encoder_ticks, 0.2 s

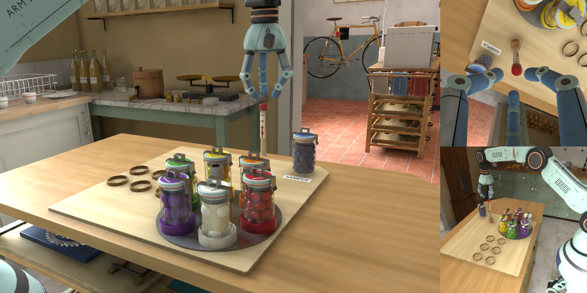R joints 14 44 52 1 79 -105, 625 -159 231, 0 0 -100, 0 100 0, 34, tips 0 -25 146, 22 13 146, -22 13 146. Torso joints 318. Base. Camera -143 -511 366, 81 51 -30, 52 -85 -4
2212,2550,2640,2059,2952,856,34,0,-25,146,22,13,146,-22,13,146,318,0,0,2048

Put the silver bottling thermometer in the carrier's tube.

2211,2544,2694,2059,2905,856,27,0,-20,146,18,11,146,-18,11,146,318,0,0,2048
